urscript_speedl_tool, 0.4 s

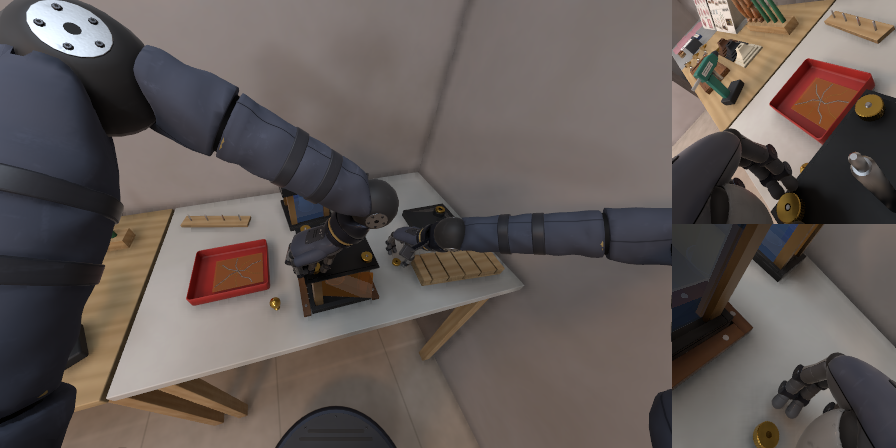R 187 552 415, -1 100 0, -45 0 89, 37, tips 15 21 124, 24 73 125, 6 73 125, -9 40 66, -21 39 60. L -48 411 282, 0 100 0, 100 0 -8, 26, tips 15 -26 124, 24 -66 125, 6 -67 125, -10 -40 66, -21 -39 59. Base. Head 0 45. Camera 590, 0 71 71, 100 0 0

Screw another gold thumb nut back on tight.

speedl(in_tool([0.000, 0.000, 0.000, 0.00, 0.00, 0.00]), a=5) # right
rq_move(157) # right
set_thumb([0.000, 0.000, 0.000]) # right
set_index([0.000, 0.000, 0.000]) # right
set_middle([0.000, 0.000, 0.000]) # right
set_ring([0.000, 0.000, 0.000]) # right
set_little([0.000, 0.000, 0.000]) # right
speedl(in_tool([0.003, 0.002, -0.001, 0.01, 0.02, -0.55]), a=5) # left
rq_move(247) # left
set_thumb([0.010, -0.078, -0.035]) # left
set_index([-0.006, 0.039, -0.014]) # left
set_middle([-0.003, 0.037, -0.016]) # left
set_ring([0.000, 0.000, -0.008]) # left
set_little([0.000, 0.000, -0.006]) # left
set_base([0.000, 0.000, 0.000])
set_head([0.00, 0.00])
